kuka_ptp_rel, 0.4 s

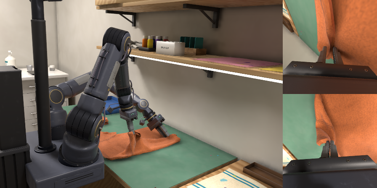R joints -41 37 -8 116 -37 43 71, 382 -53 112, 15 -16 -98, 14 98 -14, 3. L joints 12 73 33 74 -24 19 18, 644 -28 27, 34 -63 -69, 1 74 -67, 19. Torso joints 521. Base. Camera -308 -1040 615, 58 78 -24, 80 -59 4

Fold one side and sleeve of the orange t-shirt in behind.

R: GRIP(1.8)
L: PTP_REL {A1 -0.12, A2 -1.44, A3 -0.47, A4 0.60, A5 0.09, A6 0.71, A7 0.41}
L: GRIP(24.7)
